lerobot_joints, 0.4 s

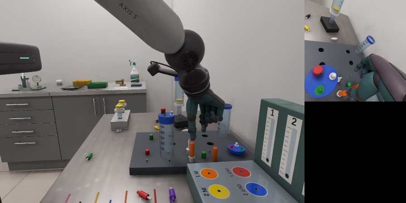R joints 28 80 51 78 -35 23 -47, 629 128 97, -1 1 -100, 50 86 0, 29, tips 15 16 125, 15 77 126, 7 44 74, -10 40 66, -22 39 60. Torso joints 882. Base. Camera 594 -337 290, -19 95 -23, 98 19 -3
{"j1.pos": 27.9, "j2.pos": 80.3, "j3.pos": 50.6, "j4.pos": 77.8, "j5.pos": -35.5, "j6.pos": 23.4, "j7.pos": -46.9, "grip.pos": 30, "thumb_x.pos": 14.9, "thumb_y.pos": 16.3, "thumb_z.pos": 124.6, "index_x.pos": 15.4, "index_y.pos": 77.4, "index_z.pos": 125.6, "middle_x.pos": 6.7, "middle_y.pos": 43.5, "middle_z.pos": 73.8, "ring_x.pos": -9.9, "ring_y.pos": 40.1, "ring_z.pos": 65.8, "little_x.pos": -21.5, "little_y.pos": 38.8, "little_z.pos": 59.6, "t1.pos": 881.8, "forward.pos": 0.0, "left.pos": 0.0, "turn_left.pos": 0.0}

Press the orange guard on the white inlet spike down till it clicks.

{"j1.pos": 28.3, "j2.pos": 82.0, "j3.pos": 51.0, "j4.pos": 76.8, "j5.pos": -35.6, "j6.pos": 23.8, "j7.pos": -48.3, "grip.pos": 30, "thumb_x.pos": 15.0, "thumb_y.pos": 16.2, "thumb_z.pos": 124.6, "index_x.pos": 15.5, "index_y.pos": 77.5, "index_z.pos": 125.6, "middle_x.pos": 6.6, "middle_y.pos": 43.5, "middle_z.pos": 73.9, "ring_x.pos": -9.9, "ring_y.pos": 41.0, "ring_z.pos": 65.1, "little_x.pos": -21.3, "little_y.pos": 38.8, "little_z.pos": 59.7, "t1.pos": 881.8, "forward.pos": 0.0, "left.pos": 0.0, "turn_left.pos": 0.0}
